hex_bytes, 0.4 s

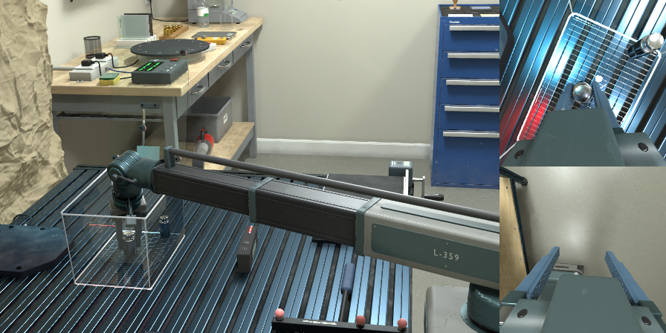R 891 805 1714, 0 100 0, 98 0 -21, 80. L -323 791 1614, -11 94 33, 95 0 31, 31. Camera 821, -1 35 94, 100 4 0

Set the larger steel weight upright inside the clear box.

8008008008008008000008088008028027F6801590
